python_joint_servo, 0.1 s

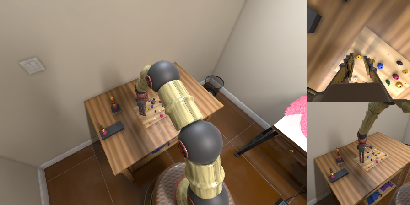R joints -14 35 35 77 1 33 -48, 634 150 48, 0 0 -100, 87 -49 0, 33. Torso joints 256. Base. Camera 51 181 977, 57 -11 -81, -18 -98 0
arm.servo_j([-0.240, 0.604, 0.610, 1.339, 0.009, 0.581, -0.832])
arm.gripper.move(0.033)
torso.move(0.256)
base.move(0.000, 0.000, 0.000)

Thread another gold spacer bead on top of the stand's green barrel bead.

arm.servo_j([-0.240, 0.605, 0.611, 1.338, 0.009, 0.579, -0.831])
